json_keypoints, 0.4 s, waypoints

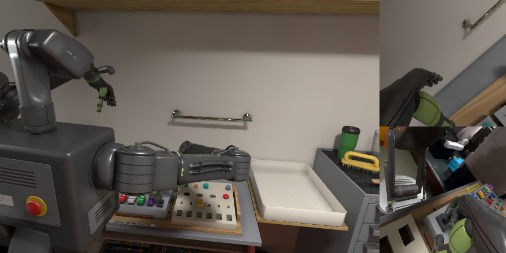R 403 -174 88, 0 -1 -100, -62 78 -1, 26, tips 16 18 107, 16 75 108, 6 44 74, -10 40 66, -22 39 59. L 529 148 427, 0 0 -100, -100 0 0, 96, tips 15 12 123, 21 -106 124, 4 -106 125, -13 -107 122, -28 -104 102. Base. Camera -393 -434 681, 93 20 -31, 22 -98 3
{"right": {"points": [402.7, -173.1, 208.2, 417.0, -192.4, 88.4, 388.3, -156.1, 88.0], "thumb": [16.3, 18.3, 106.9], "index": [16.1, 75.3, 108.1], "middle": [6.5, 44.0, 74.2], "ring": [-9.8, 40.1, 66.1], "little": [-21.5, 38.9, 59.4]}, "left": {"points": [528.9, 148.3, 547.2, 470.6, 148.1, 427.3, 586.6, 148.2, 427.0], "thumb": [15.1, 12.0, 123.1], "index": [21.1, -105.6, 124.2], "middle": [4.0, -106.2, 125.3], "ring": [-12.5, -106.9, 121.5], "little": [-28.1, -104.4, 102.2]}, "base": [0.0, 0.0, 0.000]}

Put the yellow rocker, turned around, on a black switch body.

{"right": {"points": [420.6, -214.7, 208.0, 421.4, -238.4, 88.1, 419.4, -192.1, 87.9], "thumb": [16.1, 17.8, 106.9], "index": [15.9, 75.4, 108.1], "middle": [6.5, 43.4, 73.6], "ring": [-9.9, 40.2, 65.6], "little": [-20.7, 39.5, 59.6]}, "left": {"points": [528.5, 148.0, 547.2, 470.2, 147.9, 427.3, 586.2, 148.0, 427.0]}}
